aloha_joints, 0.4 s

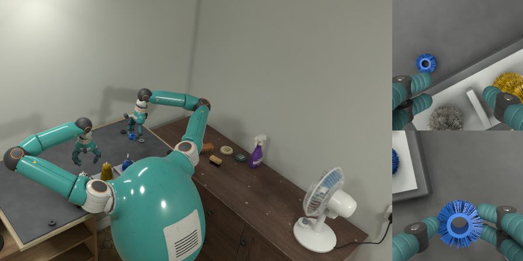R joints 105 83 -61 117 -66 87 -110, 427 -193 153, 4 23 -97, 99 -16 1, 35, tips 0 -26 145, 12 26 147, -12 27 146. L joints 118 68 -68 128 -74 86 -33, 380 100 146, 15 -10 -98, -52 -85 1, 50, tips 0 34 145, 12 -33 146, -12 -33 146. Torso joints 433. Base. Camera -915 769 1323, 57 -61 -56, -67 -73 11
[2.066, 1.181, -1.187, 2.232, -1.289, 1.505, -0.576, 0.40, 0.000, 0.034, 0.145, 0.012, -0.033, 0.146, -0.012, -0.033, 0.146, 1.839, 1.446, -1.065, 2.037, -1.156, 1.511, -1.913, 0.28, 0.000, -0.026, 0.145, 0.012, 0.026, 0.147, -0.012, 0.027, 0.146, 0.433, 0.000, 0.000, 0.000]

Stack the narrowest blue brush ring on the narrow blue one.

[1.985, 1.220, -1.325, 2.237, -1.473, 1.446, -0.263, 0.40, 0.000, 0.034, 0.145, 0.012, -0.033, 0.146, -0.012, -0.033, 0.146, 1.989, 1.383, -1.013, 2.233, -1.000, 1.516, -1.810, 0.16, 0.000, -0.013, 0.141, 0.012, 0.017, 0.144, -0.012, 0.018, 0.144, 0.431, 0.000, 0.000, 0.000]
